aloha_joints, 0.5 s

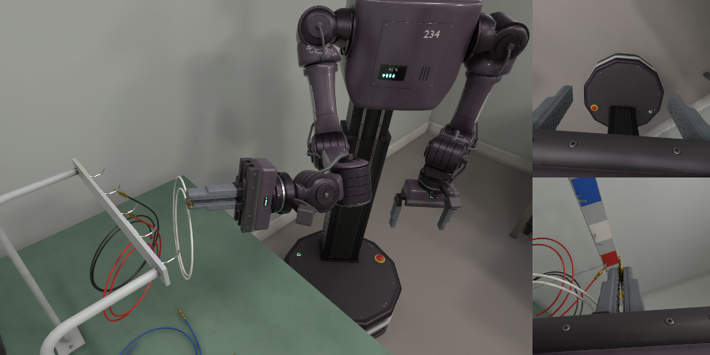R joints 29 -10 1 88 64 9 73, 609 -432 391, 38 -91 19, -24 10 97, 5. L joints -4 2 -32 119 -1 -115 32, 357 48 119, 0 0 -100, 0 -100 0, 110. Torso joints 794. Camera 1002 -313 741, -79 -3 -61, -5 100 2
[-0.063, 0.031, -0.550, 2.082, -0.016, -2.006, 0.564, 1.00, 0.498, -0.166, 0.019, 1.530, 1.120, 0.153, 1.271, 0.04, 0.794]

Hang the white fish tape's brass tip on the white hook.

[-0.065, 0.033, -0.551, 2.085, -0.016, -2.006, 0.565, 1.00, 0.836, -0.192, 0.263, 0.975, 1.246, 0.560, 1.498, 0.00, 0.794]
